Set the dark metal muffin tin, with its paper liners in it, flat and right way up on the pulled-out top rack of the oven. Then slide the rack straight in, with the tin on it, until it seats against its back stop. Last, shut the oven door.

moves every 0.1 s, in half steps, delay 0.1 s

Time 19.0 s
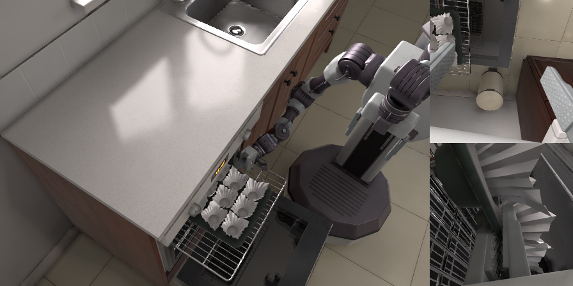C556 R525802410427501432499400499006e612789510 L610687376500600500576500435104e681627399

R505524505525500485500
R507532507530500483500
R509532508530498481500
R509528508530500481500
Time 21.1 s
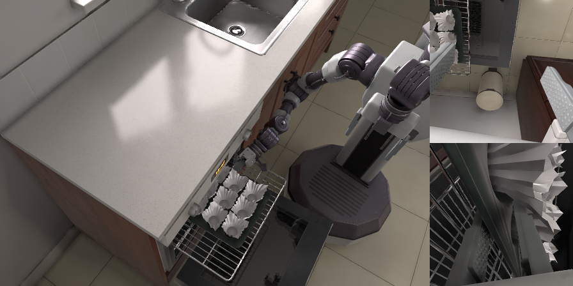C556 R527812413431538438480408467027e606784515 L610687376500600500576500435104e681627399

R551480530
R570480518498496498500
R585484494496494497500
R598490466495492495500
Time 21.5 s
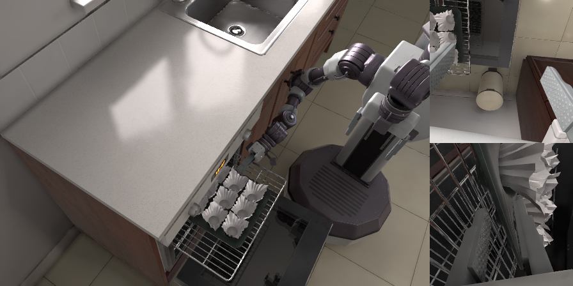C556 R538809418433538437479408467027e611782522 L610687377500600500576500435104e681627399

R606494445495492495500
R610494436495490495500
R609496432495490495500
R602496426495490495500
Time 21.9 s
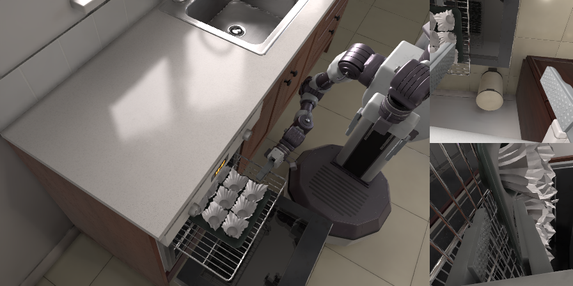C556 R558808408438538432478408469027e623788518 L610687376500600500576500435104e681627399

R589498418495490495473e553528435
R567502405497490495500
R549510395500492498500
R526520389502496498500
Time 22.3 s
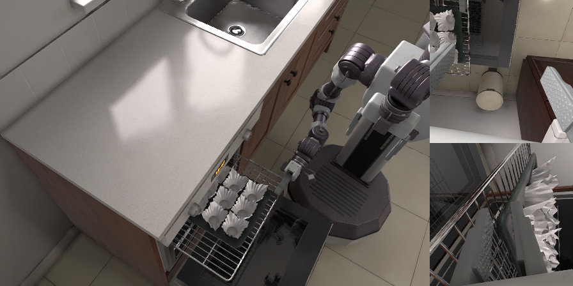C556 R574808391444538427477408470018e635793505 L610687376500600500576500435104e681627399

R502530394502502498500
R471538411503512496500
R446542430502520498500
R435536457502522498500
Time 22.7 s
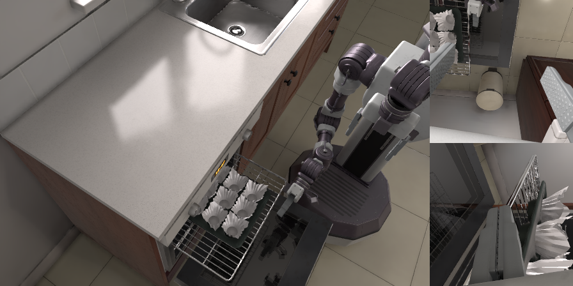C556 R572815371441540430474408469000e638797483 L610687376500600500576500435104e681627399

R435526487500518500500
R431512517498518502500e471500482
R425502538497518504500
R410498554497522506500
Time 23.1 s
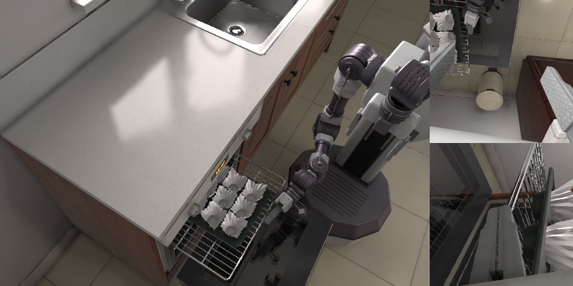C556 R559819369433540438471408473000e635797471 L610687376500600500576500435104e681627400

R398498562497524507500
R394498565497528507500
R393496567497528507500
R395496567495528507500e459494492
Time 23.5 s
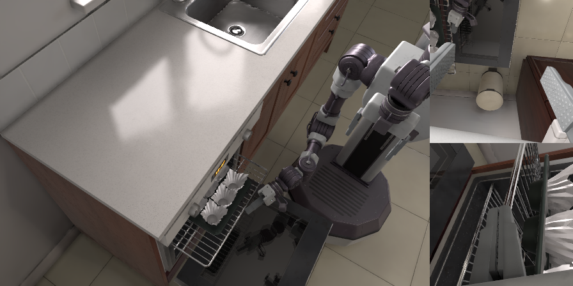C556 R540819380421535449471406480000e629797471 L610687376500600500576500435104e681627400

R395496567494528509500e457494492
R398496566496528509500e456492483
R402496564497528507500e457492479
R414496556497522506500
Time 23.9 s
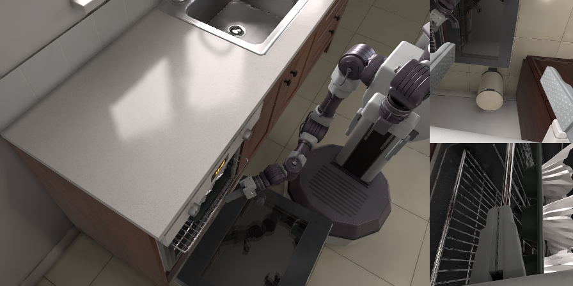C556 R519819393411529464474404488000e621796469 L610687376500600500576500435104e681627400

R430496547497516506500
R451496533
R467496522500504502500
R479498514500502500500
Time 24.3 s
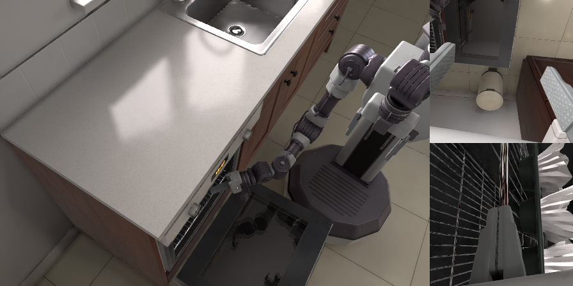C556 R506819401408526472475403492000e614794468 L610687376500600500576500435104e681627400

R488498508
R491498506
R491498506
L500500500
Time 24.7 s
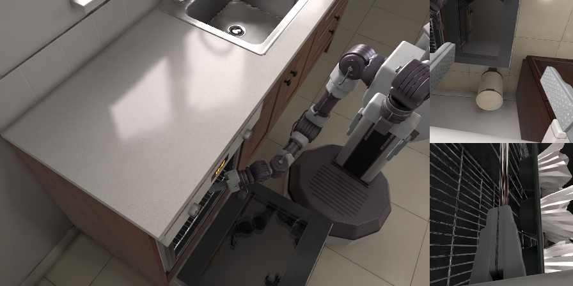C556 R505819402408526472475403493000e613794468 L611687376500600500576500435104e681627400

hold
hold
R507498504500502500500
R527498499500504500500
R563498488500506500500
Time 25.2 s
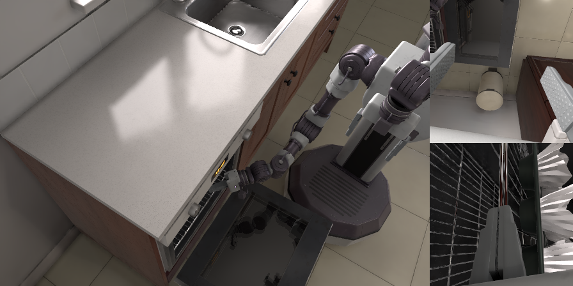C556 R505819403407526473475403493000e613794468 L610687376500600500576500435104e681627399

R596500480
R614510481500498498500e574510506 L506498501
R618524490503490494500e571510532
R616540500503480493500
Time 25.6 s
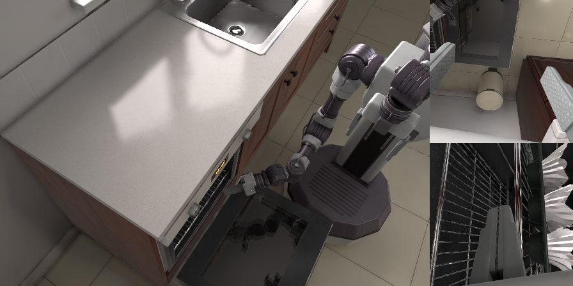C556 R523820400407527473474404493000e625796467 L610687376500600500576500435104e681626400

R617550508504474491500
R618556513502470490500 L502498500
R618554511502468488500
R618556513504468489500
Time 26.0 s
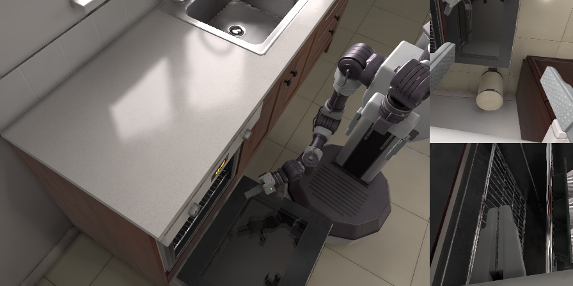C556 R546830401415534459469406485000e638797481 L610687376500600500576500435104e681627400

R620556513504466489500e526486589
R622556514504466489500e520482583
R617554515502468490500e516482574
R621556516502468488500e516480566
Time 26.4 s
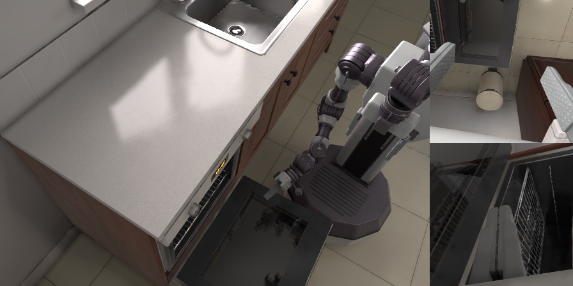C556 R570841404430542442466409476000e644795498 L610687376500600500576500435104e681627399

R621556516504468489500e511480559
R619554515504468489500
R623556516504466489500
R621556518502466488500
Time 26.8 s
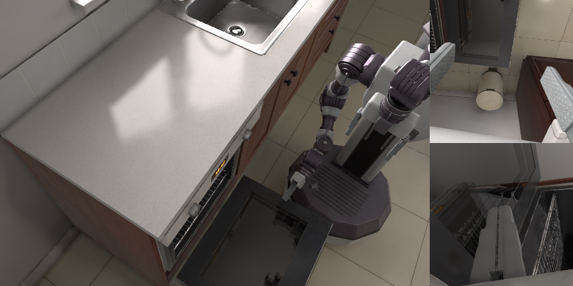C556 R593852407447548430466412466000e647791510 L610687376500600500576500435104e680627399

R621556518504468489500
R623556518504468489500
R621556518504468489500
R610564511502472490500
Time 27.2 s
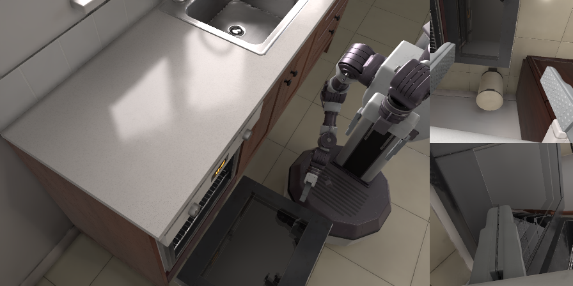C556 R617863410467553422468416456000e648788516 L610687376500600500576500435104e680627399

R593572502502478492500
R572586488501486496500
R552596475
R526590458502498498500
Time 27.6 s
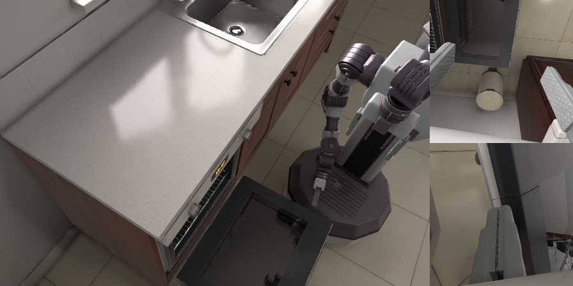C556 R634879410479555419470417452000e649790511 L610687376500600500576500435104e680627399

R513578445
R497556442
R490534449
R489508463500500500500
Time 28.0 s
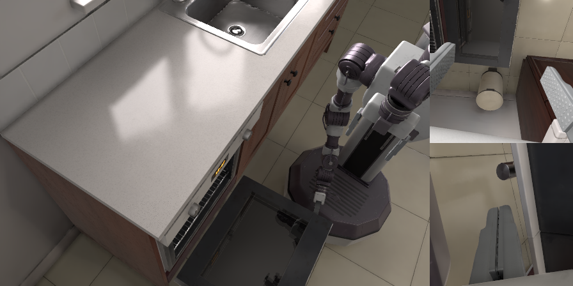C556 R636893399480555419470418452000e649796489 L610687376500600500576500435104e680627399

R492484478498500502500
R498458491495500503500
R494430491491500506500e502494562
R492400490488500508500e503488580
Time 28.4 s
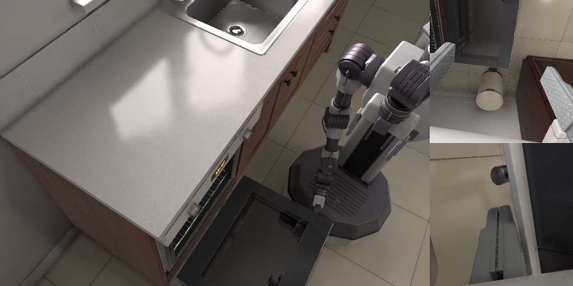C556 R635890396480554418470417453000e648796486 L610687376500600500576500435104e681627400

R489384492486500509500
R484370497484500511500
R480362500483500513500
R473358505483502513500
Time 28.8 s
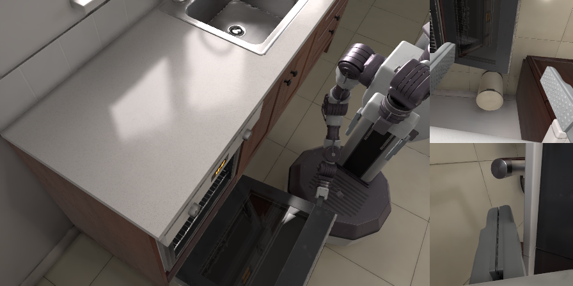C556 R632870397477545414475412461000e649793502 L610687376500600500576500435104e681627400

R466358508483506515500
R457360512484512517500e505472560
R448360518484516517500
R440364523486518518500
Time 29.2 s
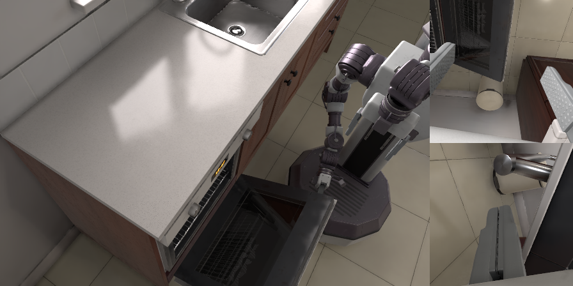C556 R625846400469534411481406471000e650788516 L610687376500600500576500435104e681627399

R433370530486522518500 L504500501
R426374534486524518500
R419380541486526518500
R411384548486528518500
